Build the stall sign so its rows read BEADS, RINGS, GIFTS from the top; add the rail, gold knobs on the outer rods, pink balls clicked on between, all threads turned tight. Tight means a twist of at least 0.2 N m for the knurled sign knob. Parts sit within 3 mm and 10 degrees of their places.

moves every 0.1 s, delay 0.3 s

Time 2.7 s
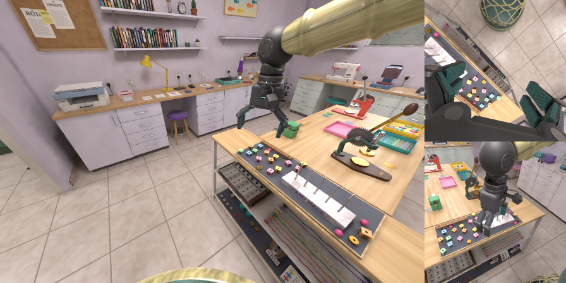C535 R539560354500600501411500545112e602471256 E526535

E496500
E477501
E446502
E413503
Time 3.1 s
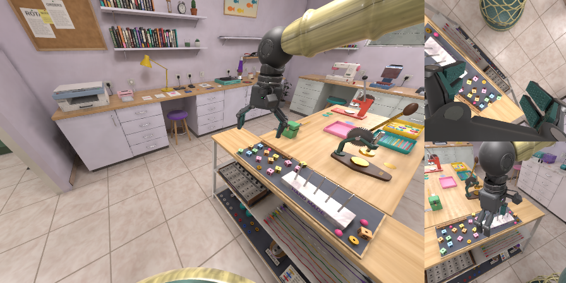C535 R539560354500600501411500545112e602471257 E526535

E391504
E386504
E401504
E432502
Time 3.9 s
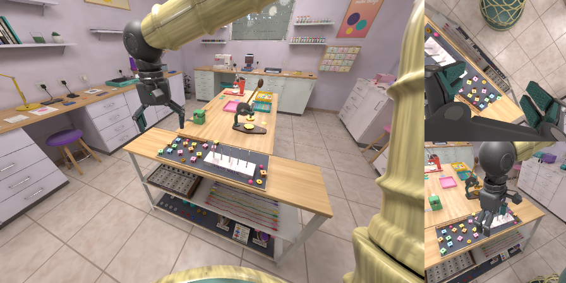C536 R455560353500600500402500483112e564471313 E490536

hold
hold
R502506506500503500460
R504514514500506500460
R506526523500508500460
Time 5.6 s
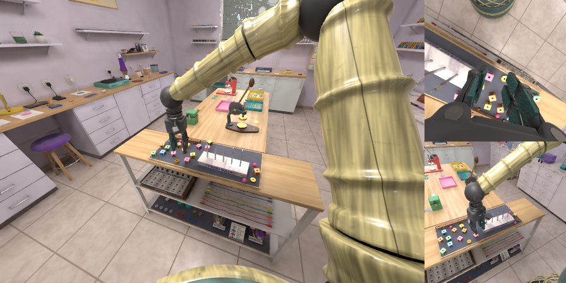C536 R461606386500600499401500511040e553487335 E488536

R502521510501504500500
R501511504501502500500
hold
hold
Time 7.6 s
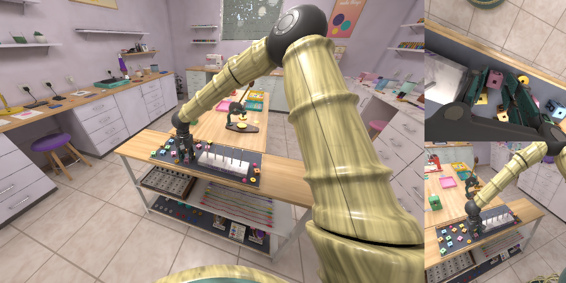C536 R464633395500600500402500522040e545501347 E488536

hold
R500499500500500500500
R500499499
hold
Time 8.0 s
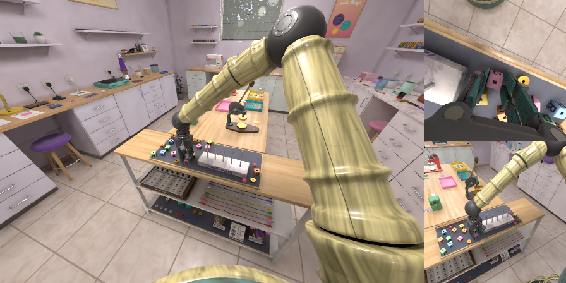C536 R464634395500600500403500523027e545501347 E488536

hold
hold
hold
hold
R500500501
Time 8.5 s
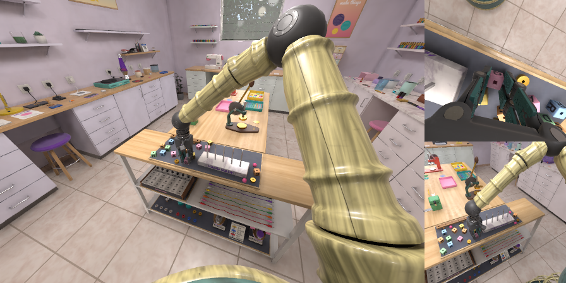C536 R464633395500600500403500522027e545501347 E488536

R501499501
hold
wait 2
R500489500500498500500
R500476500500496500500
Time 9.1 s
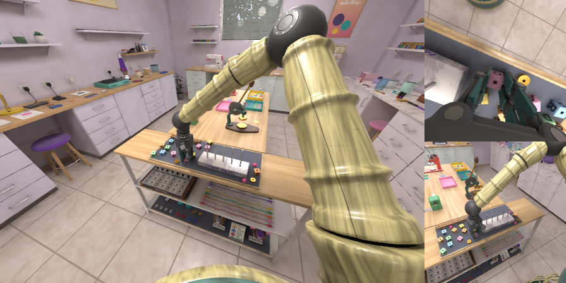C536 R465633395500600500403500522027e545501347 E488536

R502461500500492500500e518488491
R505452500500488500500e525487490
R509446502499483500500e531488489
R513447502499477500500e534492491
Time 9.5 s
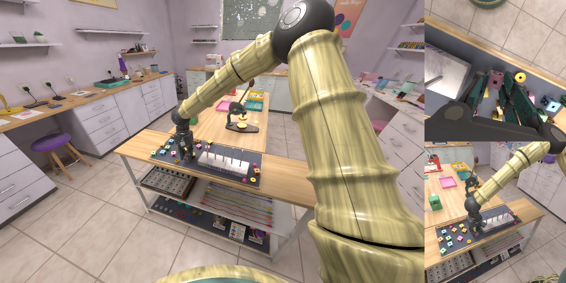C536 R465626395500600500402500518027e547499346 E488536

R520451503500469500500e540497494
R527457504500461500500e545503497
R531470505499457500500e546511501
R531483505499455499500e543517504
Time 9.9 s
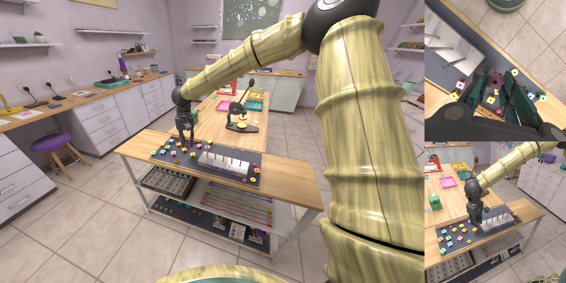C536 R469603396499600500401500488027e560494341 E488536

R528495505500456499500e538520506
R525501504500459500500e533520506
R517504503500469500500e522516505
R509504502500478500500e513511504
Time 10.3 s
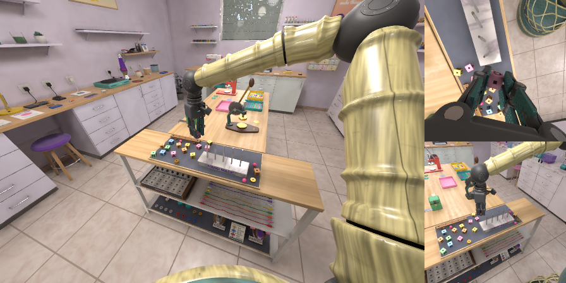C536 R482592398500600500428500431027e579497341 E488536

R502504500500489500500e505507503
R500504500
R500503500
R500501500500500500500
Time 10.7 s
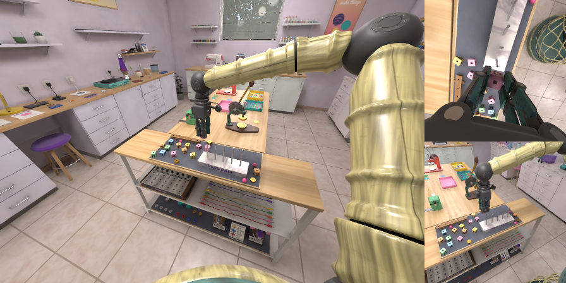C536 R489594399500600500462500407027e590504343 E488536

hold
hold
R507504497
R513509494
R511511495
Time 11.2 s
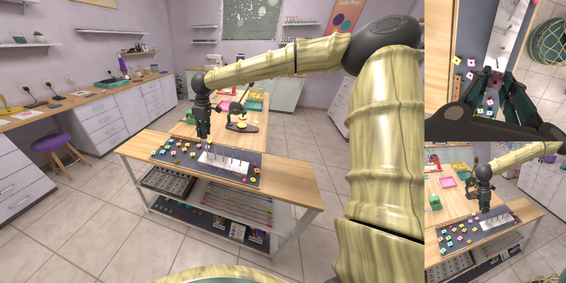C536 R489594399500600500463500407027e590505343 E488536

R506511497
R501513499
R500516500
R500522500e498509508
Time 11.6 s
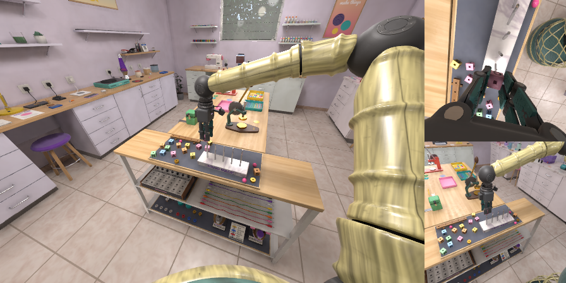C536 R492597398499600500463500407027e593506342 E488536

R500528499e498512510
R500536499e496514511
R500540500e495515512
R500538500e495515511
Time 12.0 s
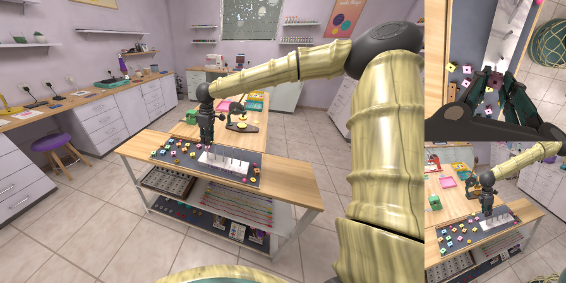C536 R493605398500600500463500407027e593508344 E488536

R500530500e495511509
R500518499e497507505
R500508499500499500510e498504503
R500503499500499500509
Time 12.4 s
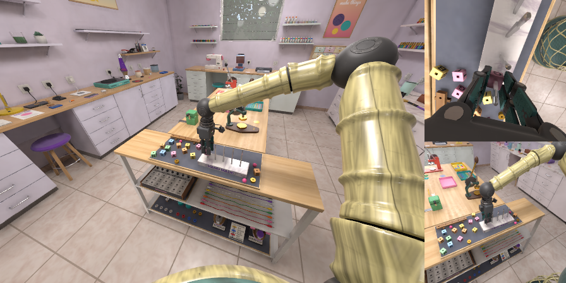C536 R493621397500600500463500407027e591515349 E488536

hold
hold
hold
hold
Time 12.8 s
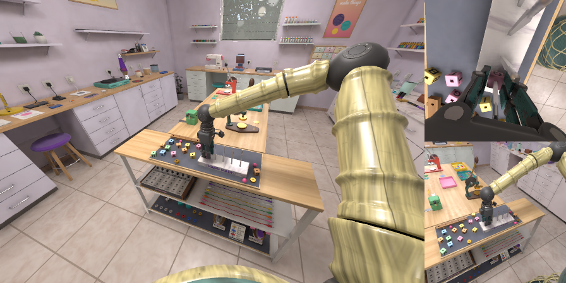C536 R493627397500600500464500407037e591517351 E488536

R499489500500500500504
R499477500
R500463500e505487490
R500455500e507485488
R499452500500499499500e505485488
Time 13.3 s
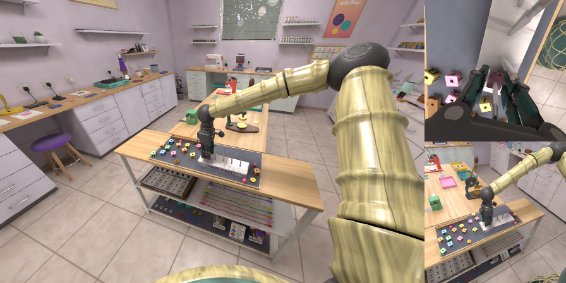C536 R493625397500600500464500407038e591516350 E488536

R496456502500496499500
R485470505500490500500
R476486509500484500500
R469500512499482500500
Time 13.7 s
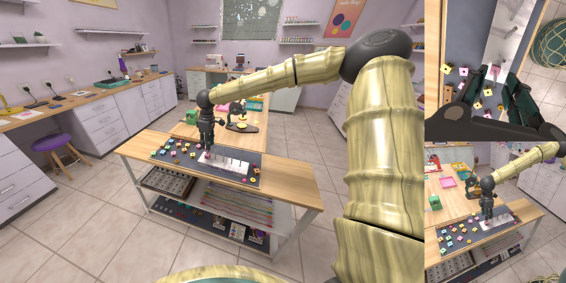C536 R493607397500600500464500407041e593510345 E488536

R467509512500482500500e472514518
R468521511500482500500e473519520
R472533510500484500500e474523521
R480541508500488501500e481523518
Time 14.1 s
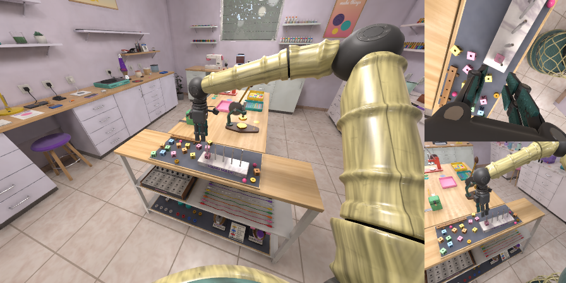C536 R484599401500600500484500401041e586509347 E488536

R488543504501491501500e487521514
R495534501501494500500e493516510
R498524500
R499512500
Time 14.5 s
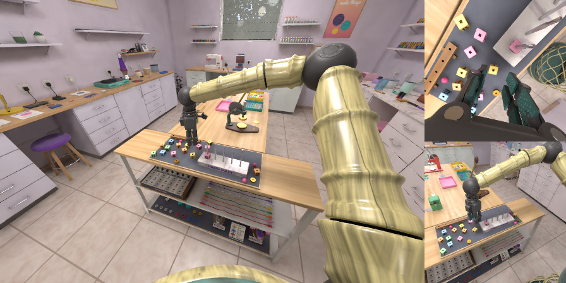C536 R473612405500600499507499400041e575518356 E488536

R500505499
hold
R500500500
hold
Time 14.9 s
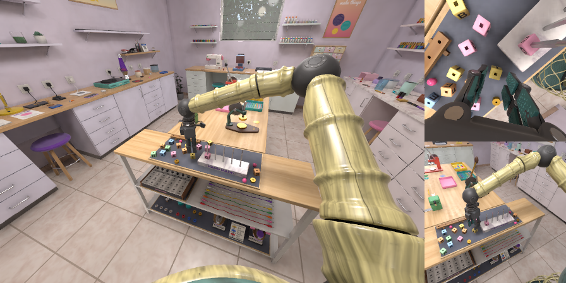C536 R471623406501600500513500401041e573523359 E488536

hold
R500509499
R500518499
R500522500
R500519500e499511505
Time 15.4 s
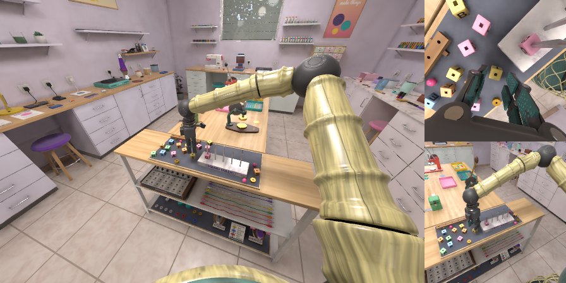C536 R471624406500600500512500401041e573523359 E488536

R500513499
R500507500
hold
R499501499
